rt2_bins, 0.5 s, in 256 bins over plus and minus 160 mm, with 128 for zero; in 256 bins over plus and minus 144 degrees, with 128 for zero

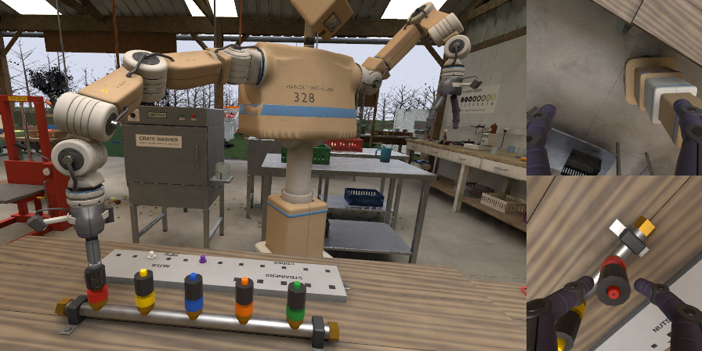R 281 -661 954, -1 0 -100, -99 -15 1, 44, tips 0 -31 146, 0 30 146. L 303 359 1261, 0 0 -100, 0 -100 0, 126, tips 0 75 146, 0 -74 147. Base. Camera 848 -580 1275, -87 44 -23, 44 90 4

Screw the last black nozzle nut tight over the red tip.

0 128 128 128 128 128 175 166 128 128 128 128 128 128 128 128 128 128 128 128 0 128 128 128 128 128 128 128 128 128
